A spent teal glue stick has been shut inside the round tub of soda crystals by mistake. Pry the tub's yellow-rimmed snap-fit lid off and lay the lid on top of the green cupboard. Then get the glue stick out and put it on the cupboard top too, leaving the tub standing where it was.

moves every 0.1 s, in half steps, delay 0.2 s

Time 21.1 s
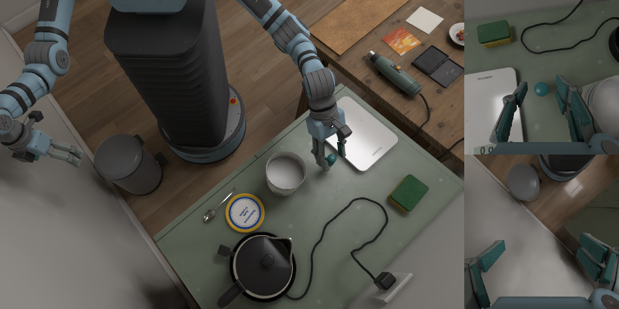C568 R360684324500600500600500490120e365645380 L553690321526585454413500451059e530663403

L478428541
L479434540
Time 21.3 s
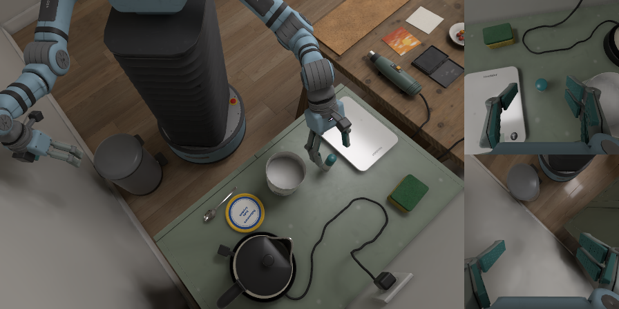C568 R360684324500600500600500490120e365645380 L552685324526585454413500451090e532661405

L483446535
L489464524
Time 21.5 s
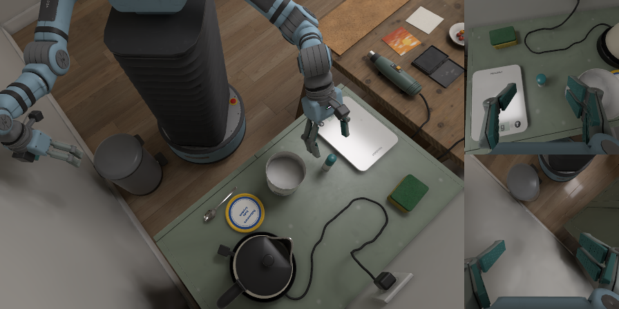C568 R360684324500600500600500490120e365645380 L549677328526585454413500451090e536657408

hold
L499496502
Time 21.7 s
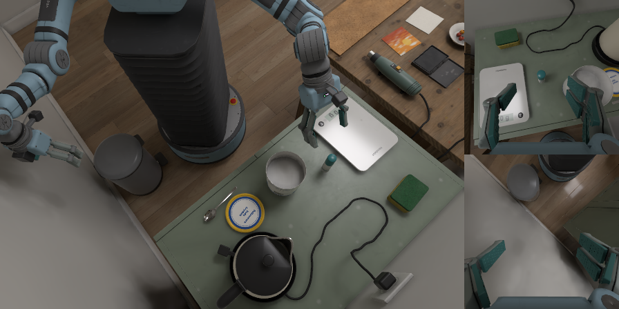C568 R360684324500600500600500490120e365645380 L547671332526585453413500451090e538654409

hold
hold
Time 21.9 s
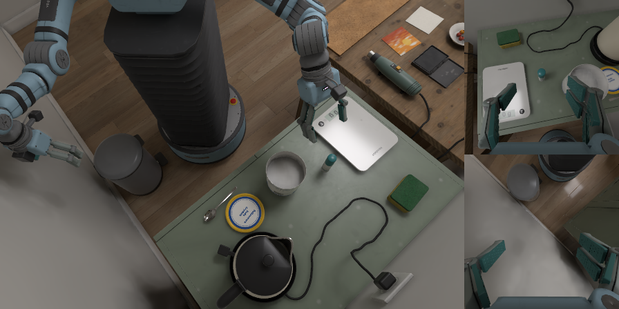C568 R360684324500600500600500490120e365645380 L547669333526585454413500451090e539653410

hold
hold
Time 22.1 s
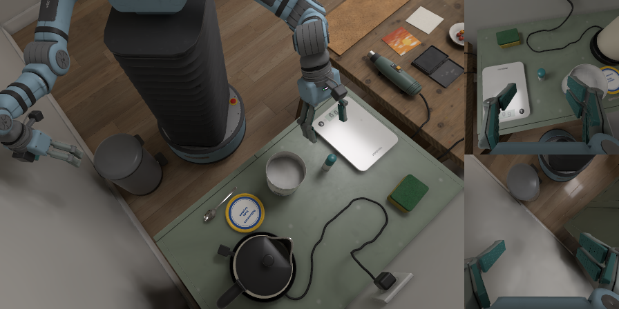C568 R360684324500600500600500490120e365645380 L547669333526585454413500451090e539653409

hold
hold
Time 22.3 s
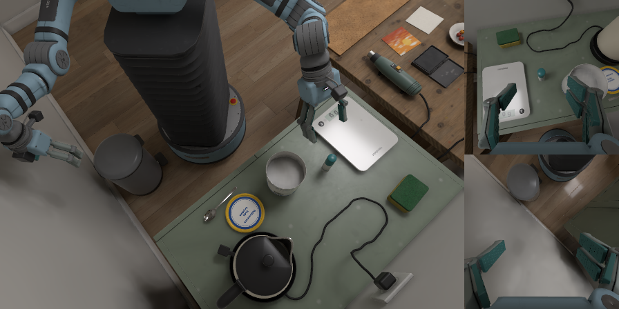C568 R360684324500600500600500490120e365645380 L547669333526585454413500451090e539653409

hold
L500500500
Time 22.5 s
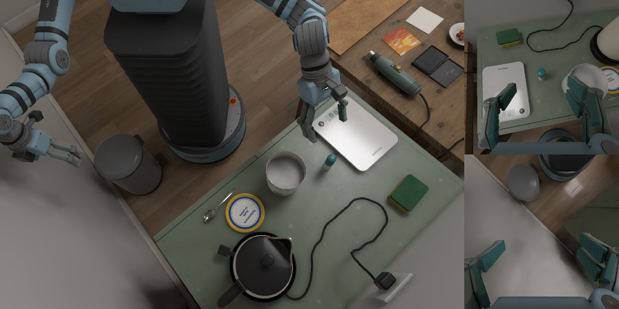C568 R360684324500600500600500490120e365645380 L547669333526585454413500451090e539653409

hold
hold
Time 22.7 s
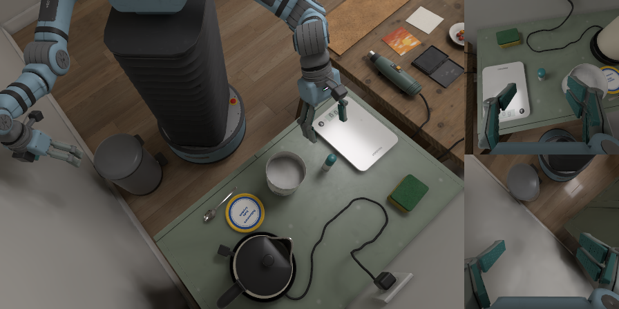C568 R360684324500600500600500490120e365645380 L547669333526585454413500451090e539653409

done
